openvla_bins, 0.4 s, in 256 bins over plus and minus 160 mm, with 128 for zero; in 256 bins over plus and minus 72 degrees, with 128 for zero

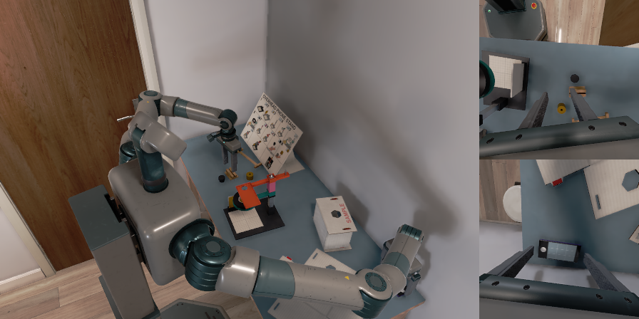R 586 440 1411, 11 72 69, -37 -61 70, 128. L -45 27 1741, 3 75 66, -59 -52 61, 56. Base. Camera 1317, -2 -75 -66

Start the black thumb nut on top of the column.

128 128 128 128 128 128 255 106 149 178 127 123 124 112 128 128 128
